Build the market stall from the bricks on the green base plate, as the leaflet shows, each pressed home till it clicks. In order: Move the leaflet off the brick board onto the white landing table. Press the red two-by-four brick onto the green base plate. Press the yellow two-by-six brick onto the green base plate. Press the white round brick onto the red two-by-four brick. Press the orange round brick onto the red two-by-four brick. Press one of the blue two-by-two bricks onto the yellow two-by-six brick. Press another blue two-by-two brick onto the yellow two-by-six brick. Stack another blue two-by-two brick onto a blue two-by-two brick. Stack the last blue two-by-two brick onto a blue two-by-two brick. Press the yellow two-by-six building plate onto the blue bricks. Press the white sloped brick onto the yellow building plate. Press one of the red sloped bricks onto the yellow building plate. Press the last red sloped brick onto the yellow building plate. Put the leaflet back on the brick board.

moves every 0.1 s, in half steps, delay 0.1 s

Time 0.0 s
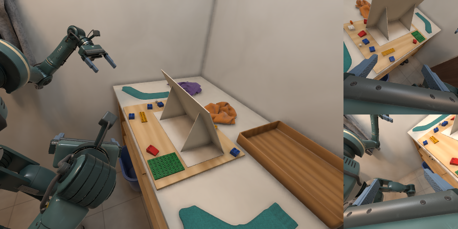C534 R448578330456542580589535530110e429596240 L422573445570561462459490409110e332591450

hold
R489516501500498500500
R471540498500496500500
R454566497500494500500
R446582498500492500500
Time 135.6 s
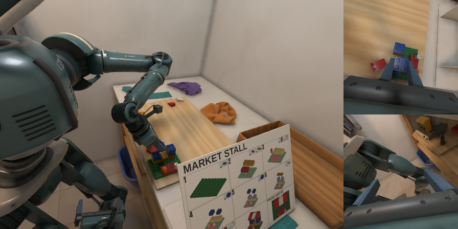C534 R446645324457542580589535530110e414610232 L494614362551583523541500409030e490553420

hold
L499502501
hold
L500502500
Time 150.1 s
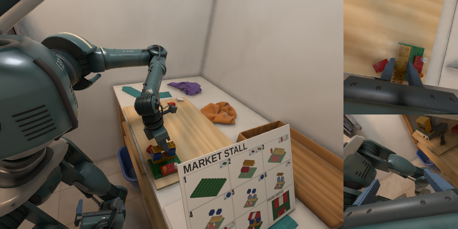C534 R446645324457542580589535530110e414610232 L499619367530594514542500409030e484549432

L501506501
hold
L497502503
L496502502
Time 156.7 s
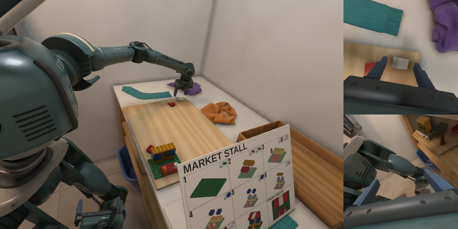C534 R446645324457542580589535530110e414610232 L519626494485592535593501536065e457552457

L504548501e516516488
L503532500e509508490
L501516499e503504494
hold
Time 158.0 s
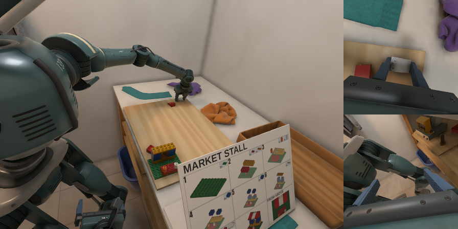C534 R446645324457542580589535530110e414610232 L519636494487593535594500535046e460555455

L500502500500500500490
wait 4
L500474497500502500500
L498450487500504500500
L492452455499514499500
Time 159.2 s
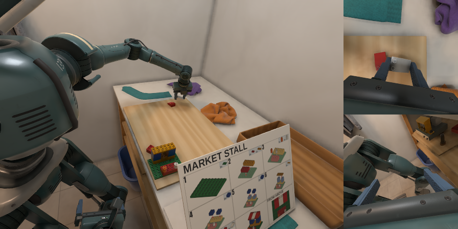C534 R446645324457542580589535530110e414610232 L517626480494593537598499518046e450550461

L487488399499532501500
L485488400500532500500e494492503
L485486397500534500500e501492501
L485488397499534501500e508496497
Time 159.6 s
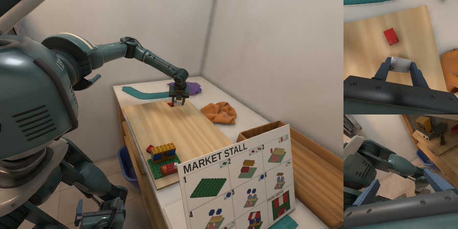C534 R447645324457542580589535530110e414610232 L514623457503592538600499492046e446548463

L485488397499534501500e515498495
L485488397500534500500e522496490
L485488397500534500500
L485488397501534501500
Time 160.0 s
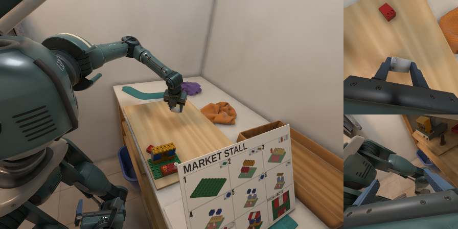C534 R446645324457542580589535530110e414610232 L511620435513592536594500467046e449548462

L484488399501532501500
L485488397499532501500
L484488396499534501500e555496469
L484488396500534500500e558490460
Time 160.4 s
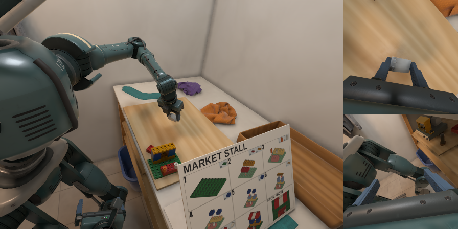C534 R446645324457542580589535530110e414610232 L507617412521592532583500444046e458547457

L485488397500534500500
L484488396499534501500
L482488397499532501500
L484486399500532500500
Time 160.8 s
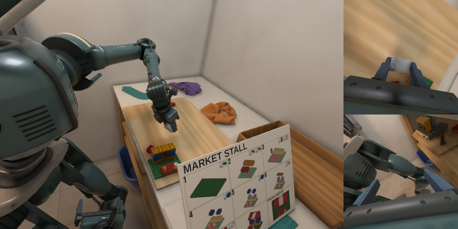C534 R446645324457542580589535530110e414610232 L504614390528593525566500425046e471546447

L486488406500530500500
L486490417500528500500e544494440
L488492435500522500500e533488449
L494496465e517496472
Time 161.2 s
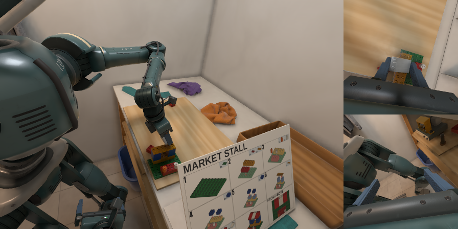C534 R446645324457542580589535530110e414610232 L501612371533592519549501413046e483545433

L498498490e504502496
L500500500497500500500e497502503
Le497500503
hold
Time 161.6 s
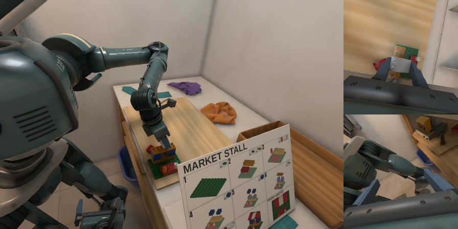C534 R446645324457542580589535530110e414611232 L500611365534593516542500409046e485545429

hold
L500514500503500500500
L500526500
L500528500
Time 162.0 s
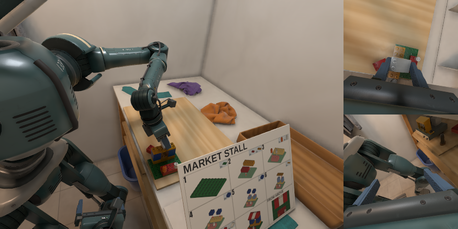C534 R446645324457542580589535530110e414611232 L500612365534592516542500409046e485545429

L501524501
L500512500
L500504500
hold
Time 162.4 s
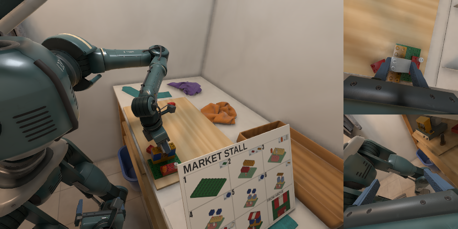C534 R446645324457542580589535530110e414611232 L500617365534592517542501409046e486548428

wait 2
L497502500
L497504500
L500506500
L501506501
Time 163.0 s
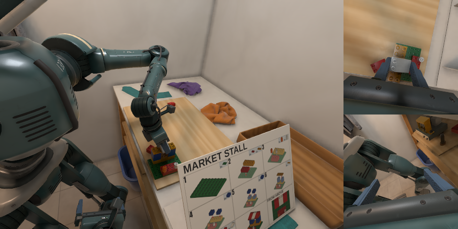C534 R446645324457542580589535530110e414611232 L500617365535592517542501409046e486548428

L500506503
L496504502
L497504497500500503500
L498506496
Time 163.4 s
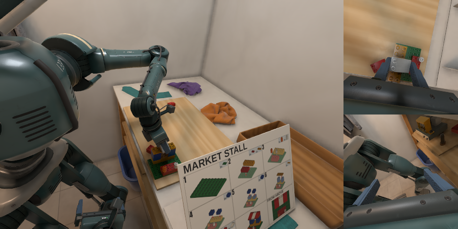C534 R446645324457542580589535530110e414611232 L499617365535592517542500409046e486548429

L500504497
L501502501
L501506501
L500512503
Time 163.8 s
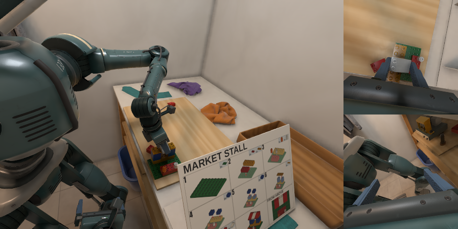C534 R446645324457542580589535530110e414611232 L499617365534593517542501409046e486549428

L500516503499500499500
L500520503
L500522503
L500526503
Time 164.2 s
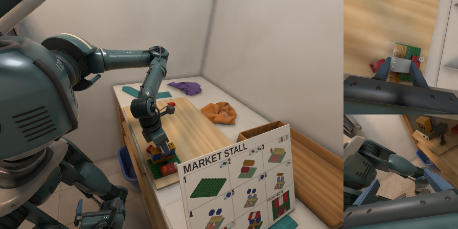C534 R446645324457542580589535530110e414611232 L499618365535592516542500409046e486549429

L500532503
L503502500500500500500
L501502501500500503500
hold
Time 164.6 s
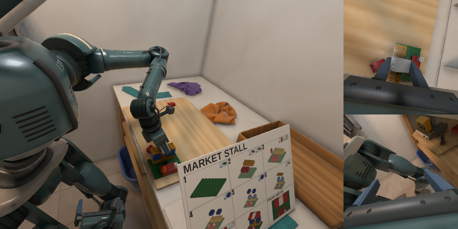C534 R446646324457542580589535530110e414611232 L500618364535592516542500409046e486549428

hold
hold
hold
L499502501500500503519
hold
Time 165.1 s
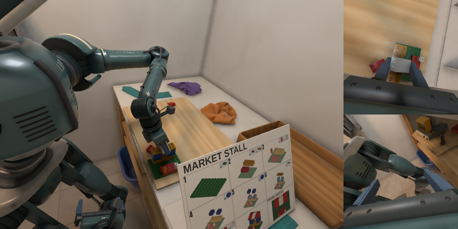C534 R446645324457542580589535530110e414611232 L500618364535592516542500409046e486549428

hold
hold
hold
hold
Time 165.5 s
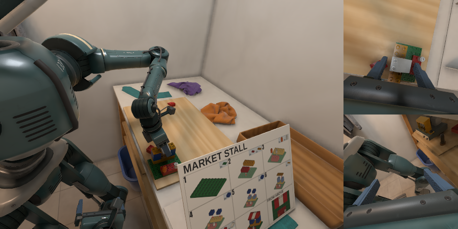C534 R446645324457542580589535530110e414611232 L499618365534593516542501409065e486549429

L500496500
L501472501500498500500
L502446507499494499500
L502452540489468498500
L504474579477438498500
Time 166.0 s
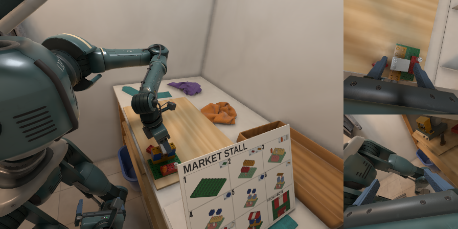C534 R446645324457542580589535530110e414611232 L500612365534593517544500410065e485546430

L505500602472422499500
L505514607470418497500
L505518607471416496500
L505518610473412497500
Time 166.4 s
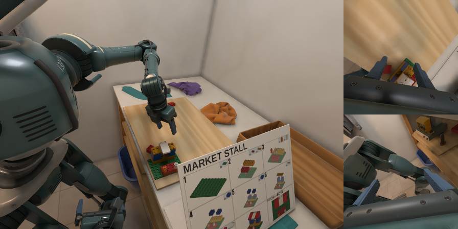C534 R446645324457542580589535530110e414611232 L501611385527595515583484447065e468548450

L507518609474414498500
L505518607476414500500
L505518607477412501500
L507518609479412500500
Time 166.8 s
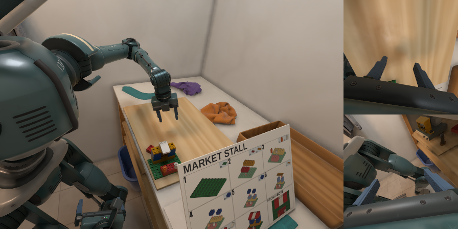C534 R446645324457542580589535530110e414611232 L501615409520597511597479514065e447550463

L505518610480412501500
L504518609482412502500
L505518610485410502500
L505518607486412503500
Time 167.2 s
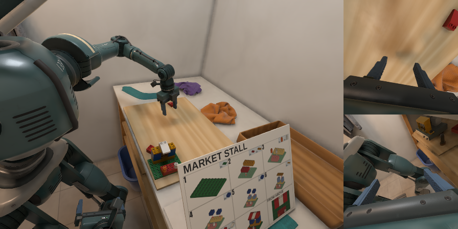C534 R446645324457542580589535530110e414611232 L503619433512599507565486575065e433549467

L505518607487410505500
L505516605487412505500
L505516607490412505500
L505516602492418506500
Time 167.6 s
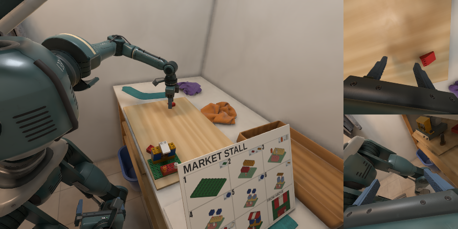C534 R446645324457542580589535530110e414611232 L504623457505600504502496600065e429549467

L503516586495428506500
L502512569496442504500
L502506540497466503500
L502502513
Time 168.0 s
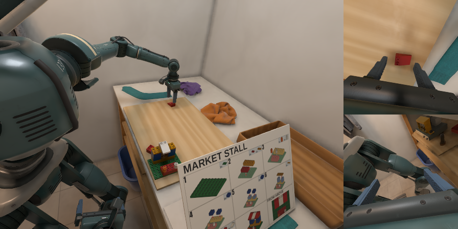C534 R446645324457542580589535530110e414611232 L504626476499600500449499586065e433550467

hold
hold
L501518499
L501536499501500499500
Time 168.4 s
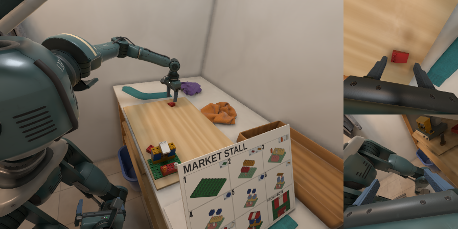C534 R446645324457542580589535530110e414611232 L505626478499600500444499583065e434550467

L501542499
L500538497
L501528499
L500518500
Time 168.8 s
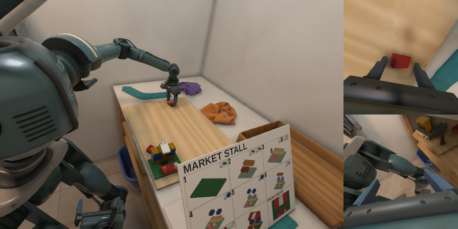C534 R446645324457542580589535530110e414611232 L505634477499600500444499583065e436552466

L500510500
hold
hold
L500500500500500500460
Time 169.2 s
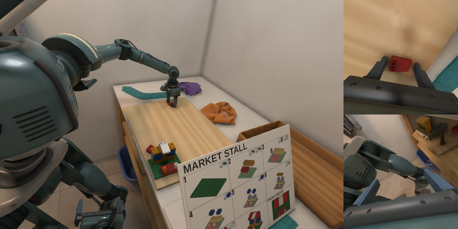C534 R446645324457542580589535530110e414611232 L505637477499600500444499583065e437552466

L500500500500500500460
L500498500499500499460
L501498499499500499460
L500500500500500500490
